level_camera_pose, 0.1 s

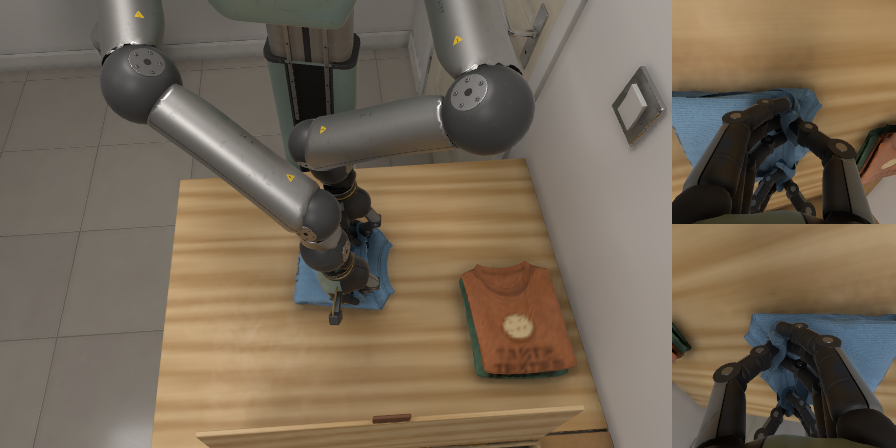R 21 874 315, 22 97 6, -97 21 8, 5, tips 0 -14 145, 23 0 146, 0 9 147, -23 0 146. L 29 873 442, 22 97 -8, 97 -23 -6, 5, tips 0 14 145, 23 -3 146, 0 -9 147, -23 0 146. Base. Camera 925, -2 88 47, 100 2 0
R505718329522597506403521508005t500500500i500500500m500500500r500500500 L507718360522597492597477494005t500500500i500500500m500500500r500500500 B500500500

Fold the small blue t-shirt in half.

R505719329522597506403522508000t500507497i500497499m500496498r500496498 L507719361522597492597477494000t500492497i500502499m500505498r500504498
